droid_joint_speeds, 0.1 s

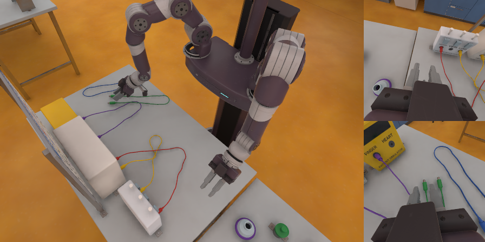R joints 26 36 55 94 12 -53 2, 422 -406 64, 57 -46 -68, -63 -77 0, 28. L joints 22 20 39 116 -25 -42 3, 474 291 185, 74 0 -68, 0 -100 0, 28. Torso joints 778. Base. Camera 745 424 966, -42 -42 -80, -73 68 2

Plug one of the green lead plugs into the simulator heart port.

[0.05, 0.47, -0.07, -0.44, -0.04, 0.04, -0.02, 0.71, 0.01, 0.00, 0.00, 0.00, -0.01, 0.00, 0.00, 0.71, 0.000, 0.000, 0.000, 0.00]
